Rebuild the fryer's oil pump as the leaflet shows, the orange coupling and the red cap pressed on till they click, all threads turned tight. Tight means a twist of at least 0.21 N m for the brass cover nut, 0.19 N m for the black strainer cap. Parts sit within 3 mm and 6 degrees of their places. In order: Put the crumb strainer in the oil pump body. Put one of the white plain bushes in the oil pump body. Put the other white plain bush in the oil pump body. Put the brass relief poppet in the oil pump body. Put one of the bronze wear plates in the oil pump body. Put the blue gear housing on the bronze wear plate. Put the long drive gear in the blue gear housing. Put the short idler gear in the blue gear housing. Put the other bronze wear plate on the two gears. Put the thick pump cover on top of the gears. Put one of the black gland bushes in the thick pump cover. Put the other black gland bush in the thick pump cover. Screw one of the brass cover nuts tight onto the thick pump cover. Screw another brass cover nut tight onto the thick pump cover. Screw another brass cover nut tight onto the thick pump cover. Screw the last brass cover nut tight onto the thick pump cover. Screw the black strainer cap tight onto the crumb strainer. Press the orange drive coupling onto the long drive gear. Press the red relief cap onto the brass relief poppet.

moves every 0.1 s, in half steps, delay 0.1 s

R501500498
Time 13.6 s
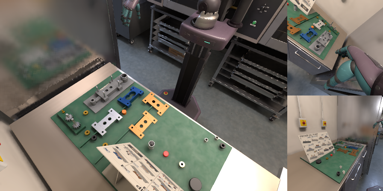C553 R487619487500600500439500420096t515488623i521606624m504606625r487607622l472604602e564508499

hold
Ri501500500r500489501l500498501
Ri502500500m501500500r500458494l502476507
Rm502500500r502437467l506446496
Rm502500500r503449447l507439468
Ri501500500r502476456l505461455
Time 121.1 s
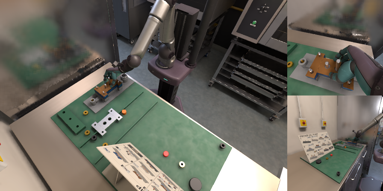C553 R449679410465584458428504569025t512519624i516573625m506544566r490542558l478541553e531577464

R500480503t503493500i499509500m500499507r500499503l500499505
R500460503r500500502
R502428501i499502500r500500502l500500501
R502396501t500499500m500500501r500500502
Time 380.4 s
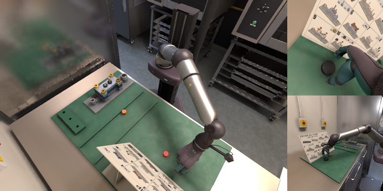C553 R552688293500600500422500437071t515504624i524590625m506589625r490540566l479539559e549619397

R503544500t500506500i500494500
R502538501t500505500i500494500m500495500
R500524503t500505500i500494500m500495500
Ri500495500m500495500
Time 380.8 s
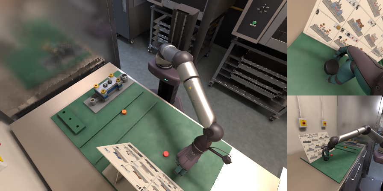C553 R553695293500600500422500437057t515511624i524582625m506584626r490540566l479539559e549621396

Rt500504500i500495500m500495500
Rt499504500i500495500m500495500
Rt499499500i500500501m500495500
Rt500503500i500499500m500499499
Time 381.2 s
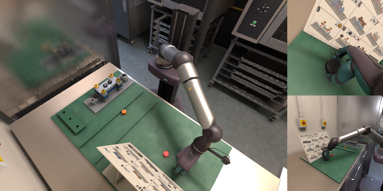C553 R553696293500600500422500437050t515513624i524577625m506578626r490540566l479539559e549621396

Rt501508500i500498500m500498499r500500498l500501499
R499494504t501513499i500495499m500496499r500500497l501500497
R496480509497504500500m500495499
R489464521497508500500t501512498i499493499m500493499r500500497l501500497
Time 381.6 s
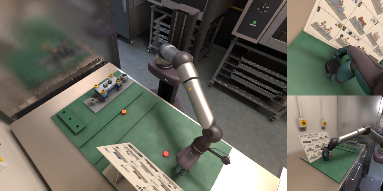C553 R553696293500600500422500437048t515515625i524578625m506578625r490540564l479539558e549621396

R473454552500520500500r500500497e485452529
R454450583500532500500l500500498e478430546
R438452611500542500500r500500497l500500498
R429456629500550500500
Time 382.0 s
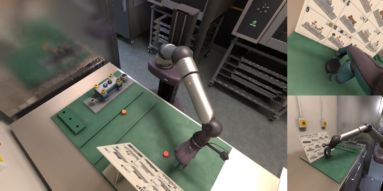C553 R548689301500600499416500446048t516515624i524577625m506578625r491540561l479539555e546610403

R423462640500554500500r500501497l500501498
R419466645502554501500
R418470646502556501500
R418472646503556500500r499501499l500501499
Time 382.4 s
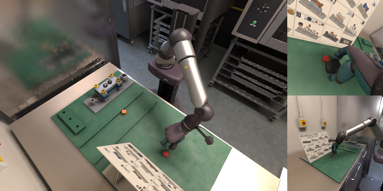C553 R536683323500600499404499473048t516515624i524577625m506578625r491541558l479540553e544597416

R418476646503556500500e479444577
R418478646503556500500
R418478646502556501500r500501499l500501499
R418480646502556501500
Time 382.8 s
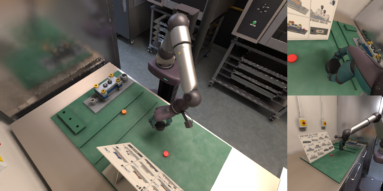C553 R522679346500600499400500503048t516515624i524577625m506578625r490541557l478541552e540588429

R418480646500554500500
R417482648501554498500
R419484649501554498500
R420486648501552498500
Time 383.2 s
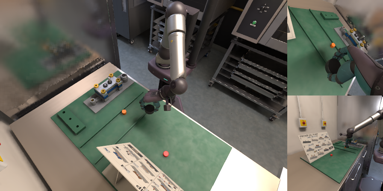C553 R509676369500600499406500533048t516515624i524577625m506578625r490542556l478542551e539582442

R418486646502538501500
R418488646
R420490648
R420492648
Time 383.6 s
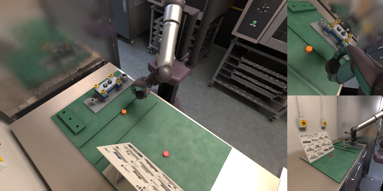C553 R495674392499600499414500551048t516515624i524577625m506578625r490542556l478542551e539578457

R420494648
R421496646
R422502642
R428506634
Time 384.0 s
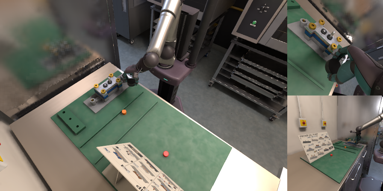C553 R482674415499600500414500551048t516515624i524577625m506578625r490542556l478542551e543576472

R440514611
R456520584
R474518551
R488510526
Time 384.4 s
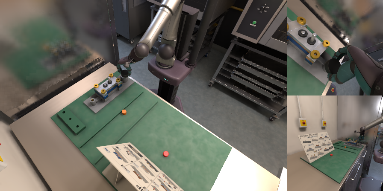C553 R472676432500600500414500551048t516515624i524577625m506578625r490542556l478542551e546576477

hold
hold
hold
hold
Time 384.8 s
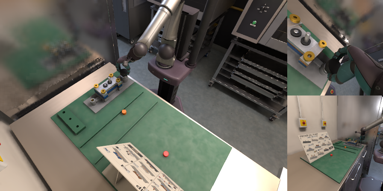C553 R471677434499600500414499551048t516515624i524577625m506578625r490542556l478542551e546576477

hold
hold
R500500500
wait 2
R496504499500502497500
R494510498
R496516499
R498522499
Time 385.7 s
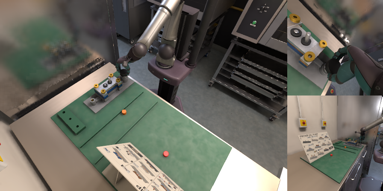C553 R471678434500600500414500552048t516515624i524577625m506578625r490542556l478542551e545576475

R500526500
R499526502
R500522503
R500516503
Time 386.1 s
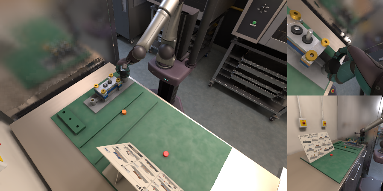C553 R471682433500600500415500552047t515515624i524577625m506578625r490542556l478542551e543576472

R502510501
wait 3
R499504502t500506500i500497500m500496500
R498504503t500499500i500499500m500499500
R496504505t500498500i500502500m500502500
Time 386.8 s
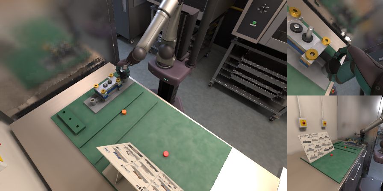C553 R471683434500600500415500552048t515515624i524577625m506578626r490542556l478542551e543576472

R495502506t500496500i500505500m500505500
R495500506t500492500i500511500m500510500r500499502l500499501
R494498508t500492500i500509500m500508500r500497503l500500503
R495498506i500505500r500499506l500499503
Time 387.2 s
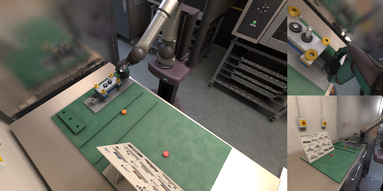C553 R470683434500600500415500552062t515508624i524585626m506585626r490541557l478541552e543576472

R491498506t500499500r500499504l501498506
R475500496t500501500r500500503
R457500490t500502500r500500502l500500503
R444500490r500500502l500500502
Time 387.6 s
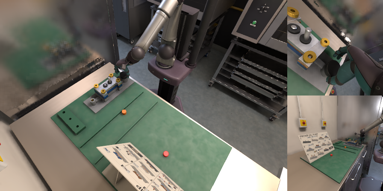C553 R468683434500600500415500552069t515503624i524587625m506588626r490540562l479539558e542576469

R439500501r500500502
R444500520t500508501r500500502
R454500540t498510501r500500502
R473500555t495511501
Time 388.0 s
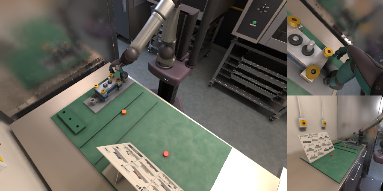C553 R459683434501600500415501552072t520500624i524587625m506588626r490540565l478539559e538577465

R494500564t492510500
R519502560t489506499
R538502549t487499499
R553502530t489493499
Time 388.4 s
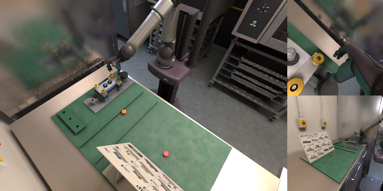C553 R457683443500600500415501553054t518519624i524587625m506588626r490540566l478539559e541576469

R558502509t493488500
R557502485t497485500
R547502465t501485500
R529502449t505486500
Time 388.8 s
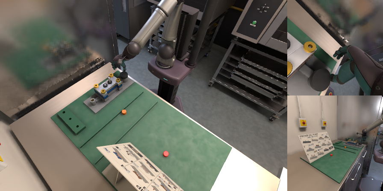C553 R466683444500600500415500552061t506512624i524587625m506588626r490540566l478539559e545576475

R509500442t508490500
R484500445t510495501
R467500454t510500501
R452500474t510503501
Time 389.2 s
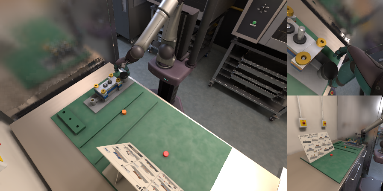C553 R467684436500600500414500552075t510498623i524587625m506588626r490540566l478539559e542576469

R445500493t507506501
R447500517500500500500t504508501
R455500536t501509501
R473500552t498511501
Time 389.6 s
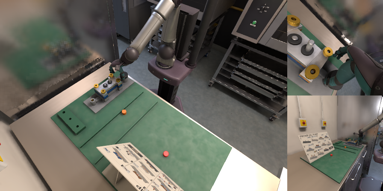C553 R459684434501600500414500552074t522499624i524587625m506588626r490540566l478539559e538577465

R492500560t494510500
R518502559t492507500
R538502552t487503500
R553502533t488496500
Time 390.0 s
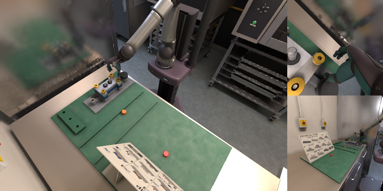C553 R457683442500600500415500552056t524516624i524587625m506588626r490540566l478539559e541576469

R560504511t488490500
R558504484t492486500
R548502464t497483500
R529502449t502484499
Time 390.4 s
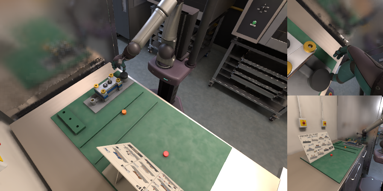C553 R466684445500600500415500552059t507514624i524587625m506588626r490540566l478539559e545576474

R509500442t507488500
R484500445t509494500
R467500454t510498501
R452500474t510502501
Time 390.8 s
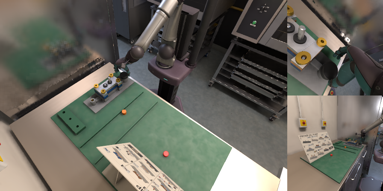C553 R467684436500600500414500551075t509498623i524587625m506588626r490540566l478539559e541576469

R445500493t508505501
R447500517t505508500
R455500536t501510500
R473500552t498510500
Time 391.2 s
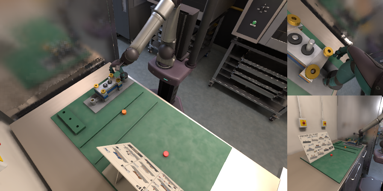C553 R459684434501600500414500552073t522500624i524587625m506588626r490540566l478539559e538577465

R492500560t494508500
R517502561t492506500
R537502551
R554502531t488495501
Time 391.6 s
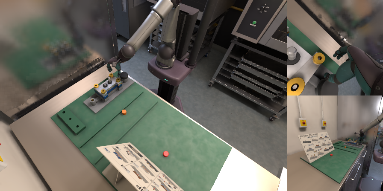C553 R457684442500600500415500552057t524516623i524587625m506588626r490540566l478539559e540576469

R561502509t487490501
R559504485t490485501
R548504464t496482500
R529502449t502484500
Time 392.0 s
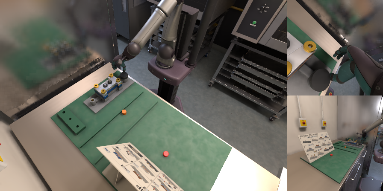C553 R466684444500600500414500552060t506513624i524587625m506588626r490540566l478539559e545576474

R509502442t506488500
R486500446t509493500
R467500454t509499500
R454500475t508503500
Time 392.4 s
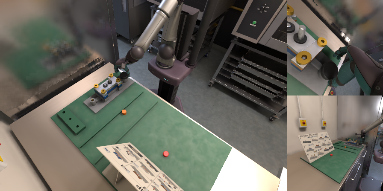C553 R467684436500600500414500551076t510497623i524587625m506588626r490540566l478539559e541576469

R445500496t506506501
R447500520t504507501
R454500538t500509501
R473500552t497511500
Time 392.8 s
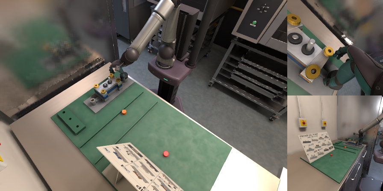C553 R459684434501600500414500552075t521498624i524587625m506588626r490540566l478539559e538577464

R493500562t494512500
R517500561t491510500
R536502555t486507500
R552502540t481505501
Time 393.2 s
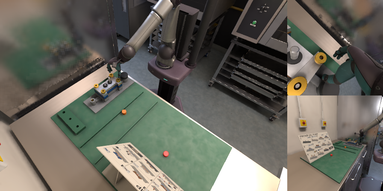C553 R457684441500600499415500553061t532511623i524587625m506588626r490540566l478539559e540576468

R563504516t481494500
R563506487t483486500
R552506464t489480500
R537504448t497480500
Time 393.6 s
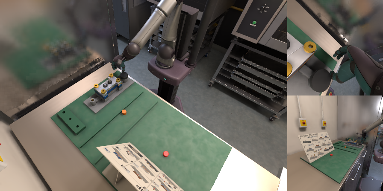C553 R465684444500600500415500552054t506518623i524587625m506588626r490540566l478539559e544576474

R521502440t503484500
R511500453t507490501
Rt508497501
Rt507505501
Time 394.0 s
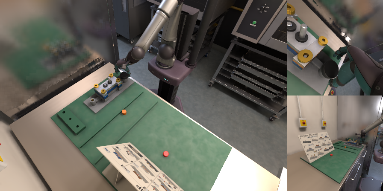C553 R469685436500600500414500552074t508499623i524587625m506588626r490540566l478539559e542576471

Rt506507501
Rt503506501
hold
R502500501t501511500i500488500m500488500
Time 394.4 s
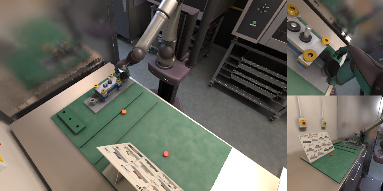C553 R469685435500600500414500552068t514505625i524587625m506588626r490540566l478539559e542576471

R504498498
R508498496t500498500i500489500m500488500
R508496496t501508500i500501500m500500499r500500499
R508496496t502523497i499496499m500495497r500500497l500500498
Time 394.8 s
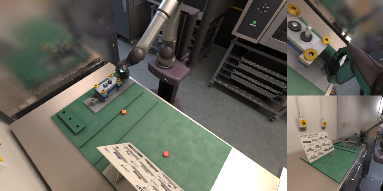C553 R470685434500600500414500552052t515508625i524575626m506575626r490540566l478539559e543576471

Rt504545488i498482495m500482493l501500497
Rt504544485i498477494m499478492r500500497
Ri498475493m499476492r500500497l501501498
R502498501500506500500t504539487i498477494m500477493r500500497l500500498
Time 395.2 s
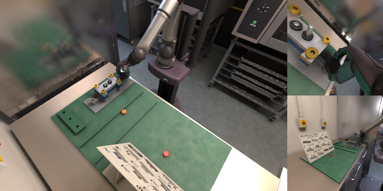C553 R471684434500600500414500552045t515516624i524576625m506577625r490540562l479540556e543576471

R502498501500516500500t503534490i498480496m500481495r500500497l500500498
R502498501500526500500t502529493i498484497m500484496r500500497l500500498
R502498501500532500500t502522496i497487498m500487497l500501498
R502498501500528500500t504517497i498490498m500489497r500501498l500501498
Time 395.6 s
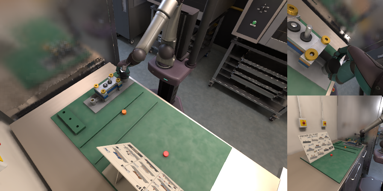C553 R471684434500600500419500559046t512516624i525576625m506577625r490540559l479540554e541576469

Rt506513498i498492499m499491498l500501498
R503498502498510499500t507511499i498493499m499492498r500501499
Rt508513499i498491499m499489498r499501499l500501499
Rt508521497i497487498m499486497
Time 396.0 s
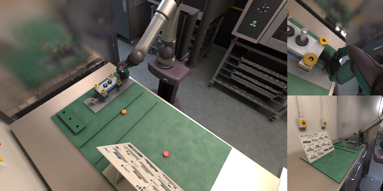C553 R471684434500600500425500566047t512515624i525576625m507578625r490541557l478541552e540576467

Rt509526495i497485497m499484496r500501499
R503498502500504500500r500502499
R503498502500512500500
R502498501500520500500t508525495
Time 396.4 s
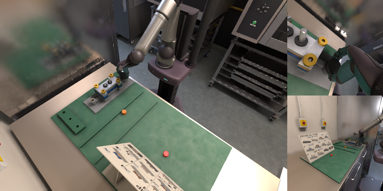C553 R471684434500600500426500567046t514515624i524576625m506576625r490542556l478542551e540576467

R503498500500528500500
R503498500498532499500t506524495i498486497m499486496
R503498500498532499500
R503498500498534499500
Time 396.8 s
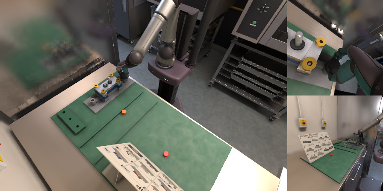C553 R471684434500600500436500576046t513515624i524576625m506577626r490543556l478542551e538577464

R504498501500534500500t510523496i497487498
R502498501500492500500t512523496
Rt514523496
hold
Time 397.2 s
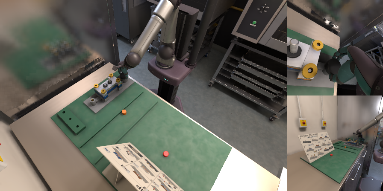C553 R471684434500600500441500581047t511515624i524576626m506577626r490543556l478542551e537577463

hold
hold
Rt506513498i499492499m500492498
R502496501t500501500i500499500m500499500
Rt500498500i500502500m500502500
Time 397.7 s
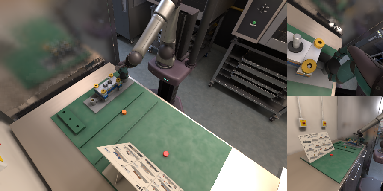C553 R471684434500600500437500577048t513514624i524577626m506577626r490543556l478542551e538577464

R500490500t500496500i500504500m500504500
R500472500500500500500t501492500i499509500m500509500r500499502l500499501
R501450498500494500500t501494500i500509500r500498504l501498503
R502428484500470500500t501497500i500505500r500499503l501498506
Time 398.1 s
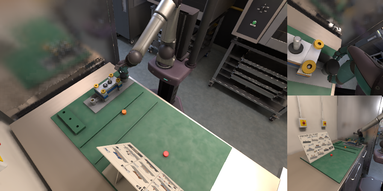C553 R471681434500600500437500577063t514507625i524585626m506585626r490542558l478541552e539576466

R502414464500446500500t501500500m500501500r500499506l500500504
R505422434500424500500l500499502
R507440409500414500500r500499505l500500502
R508466388500408500500r500500502
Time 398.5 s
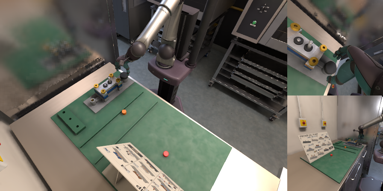C553 R471669425501600500414500550064t514507625i524586626m506586626r490540564l478539557e545576475

R509488376499406502500r500500502
R509508373499406502500l500500501
R509520373497404500500
R508530375498404499500
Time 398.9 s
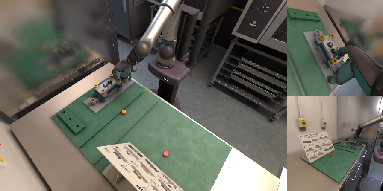C553 R473668405500600501400500500064t515507625i524586626m506586626r490540566l478540558e544576473

R506540376498406499500l501500501
R507548379497406500500
R507554382497406500500
R505558391497408500500l500499500
